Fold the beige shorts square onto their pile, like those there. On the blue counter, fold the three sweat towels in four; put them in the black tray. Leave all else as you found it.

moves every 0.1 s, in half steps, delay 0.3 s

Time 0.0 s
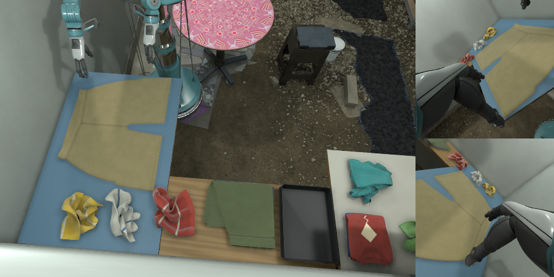C566 R368747455500600500494500400096t515488623i521606624m504606625e352700550 L438749479500600500506500600096t515512623i521394624m504394625e501706544

hold
R503496493t500506501i500494501m500494500 L506494491t500494501i500506501m500506500
R509488484t500511501i500489501m500488500 L517488474t500489501i500511501m500512500
R516478470500498500500t500511501i500488501m500488500 L531478453500498500500t500489501i500512501m500512500e518500468
R522470459t500512500i500488500m500488500 L543468435t500488500i500512500m500512500e534498440
R525466454500496500500t500506500i500498500m500498500 L552462426500496500500t500497500i500501500m500501500e545492423
R526464451t500509501i500495500m500497500 L551462422t500490500i500505500m500503500e538490428
R526464451500498500500t500503500i500498500m500497500 L551462422500498500500t500497500i500502500m500503500e526488441
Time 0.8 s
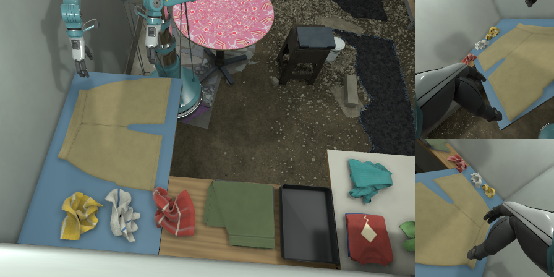C566 R370742449500600500495500400077t515500624i521592626m504593625e353701544 L444745470500600500505500600077t515500624i521408626m504407625e505706537

R524464452500498500500t500504500i500496500m500495500 L551462424500498500500t500495500m500505500e522488448
R526462451500496500500i500497500m500495500 L551460424500496500500i500503500m500505500e520486449
R526464451t500507500i500495500 L551462424t500493500i500504500m500502500
R526464451500498500500t501518498i500488499m500494499 L551462424500498500500t501482499i500511500m500505500
R524464452500498500500t500502500i500498500m500498500 L551462424500496500500t500498500i500501500m500501500
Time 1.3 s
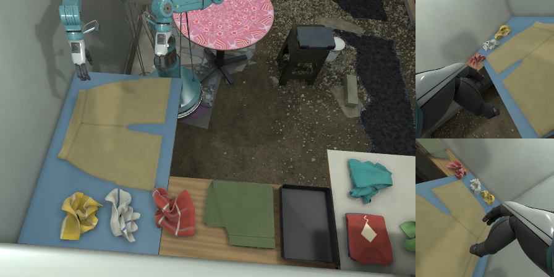C566 R377733437500600500498500400064t515508625i521587626m504588625e357700529 L457735449500600500502500600065t515493624i521412626m504412625e513702521

R526464451500496500500t500494500i500503500m500501500 L553462423t500505500m500501500
R526464451m500502500 L551462424t499510500
R526464451498498500500m500501500 L551462422500498500500
R526464451498496500500e503470446 L551462422500496500500
R526464451e495464446 L551462424
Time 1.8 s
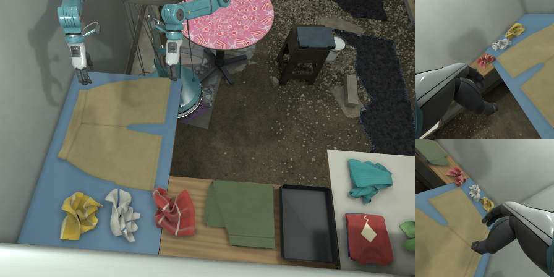C566 R385722422500600501500501400060t515510625i521585625m504585625e363696514 L472724427500600501500499600060t515490624i521415626m504415625e516697508

R523464452500498498500e492458444 L551462424498498498500
R525464454500498498500e501458447 L551462424498496498500
R524464452500498500500e508458449 L551462424
R526464451500496500500e505454448 L551460424500496500500
R528464451e499446449 L553462423
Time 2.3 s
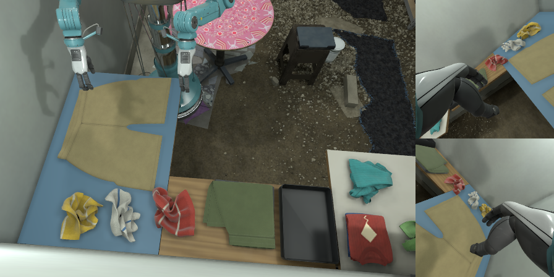C566 R391713410500600500503500400062t515508625i521585625m504585625e363686499 L486714407500600500497500600062t515492624i521415626m504415625e518687494

R524464452e506446454 L551462424498498500500
R524462452498498498500 L551462424498498500500
R522468459498496500500 L545466433
R518476468500496500500 L534474450500498500500
R510486481 L520484471
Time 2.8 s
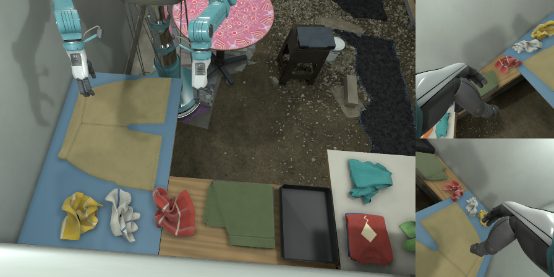C566 R398705398500600500504500400062t515508625i521585625m504585625e366673486 L498705388500600500495500600062t515492624i521415626m504415625e518673480

R505492493 L508492488498498498500
hold
R500500500
hold
B501500499
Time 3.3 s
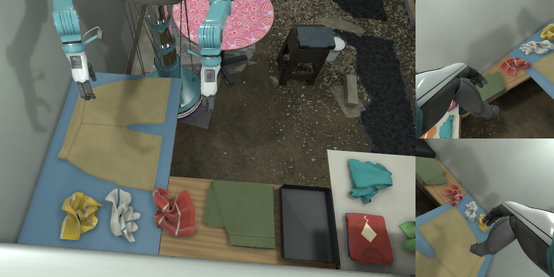C566 R400701394500600500506500400062t515508625i521585625m504585625e370669483 L503701381500600500494500600062t515492624i521415626m504415625e516666475

B509497491
B523493478
B537488464
B547484454
B552482449
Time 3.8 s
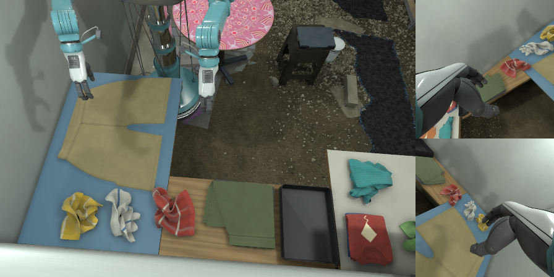C566 R395700392500600499503499400062t515508625i521585625m504585625e366669480 L497700376500600499497501600062t515492624i521415626m504415625e512666469

B552482449
B546484455
B536488464
B523493477
hold
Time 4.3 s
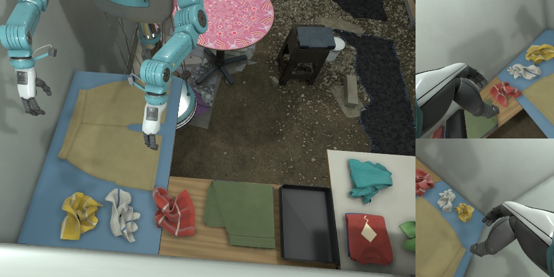C566 R350701375500600500483500401062t515508625i521585625m504585625e343669469 L447701339501600500517500599062t515492624i521415626m504415625e484666431

hold
hold
hold
hold
hold
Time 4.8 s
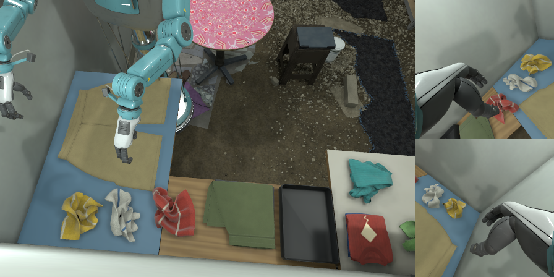C566 R345701374500600500481500402062t515508625i521585625m504585625e338669468 L442701337500600500519500598062t515492624i521415626m504415625e477666424

hold
hold
hold
hold
hold
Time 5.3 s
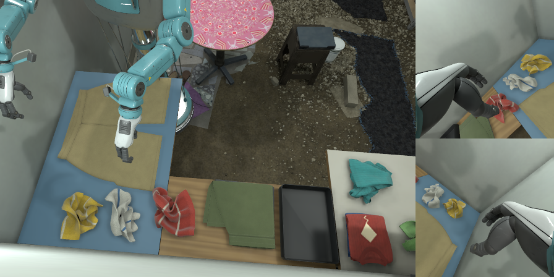C566 R345701374500600500481500402062t515508625i521585625m504585625e338669468 L441701336500600500519500598062t515492624i521415626m504415625e477666424

R500504500 L500504500
R500512500e504516499 L500512502e498514500
R500524500e506528499 L500524500e496528501
R500532500e504538499 L500532500e498538500
R500536500e502542500 L500536498e498542498
